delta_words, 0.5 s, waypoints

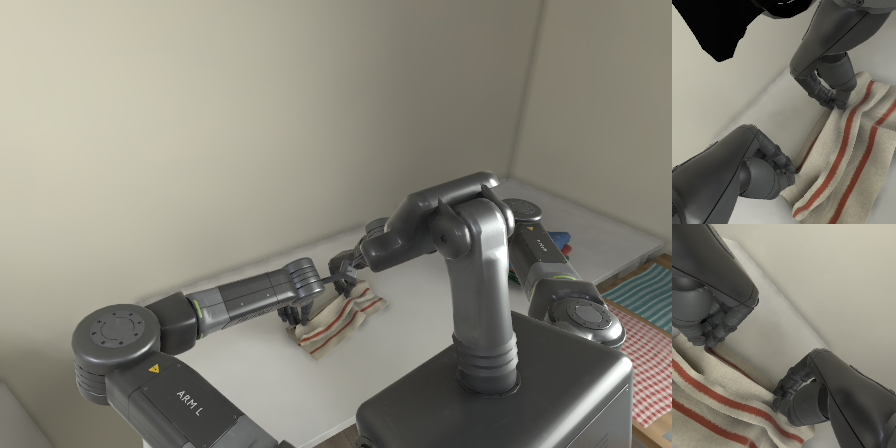R -11 637 737, -1 100 1, -74 -2 67, 0, tips 15 38 125, 21 51 125, 6 50 126, -12 47 122, -28 49 109. L -107 636 645, -1 100 1, 34 1 -94, 0, tips 15 -40 125, 22 -51 126, 2 -48 125, -13 -47 122, -27 -49 109. Base. Camera 675, -2 51 86, 100 5 0

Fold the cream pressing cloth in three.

R right 4 up 16 near 5t504537481i498481490m499487493r500500500l500501500 L right 4 up 16 near 5 tipaway 0t505462479i497524488m503509495r500499500l500500500 B500500500
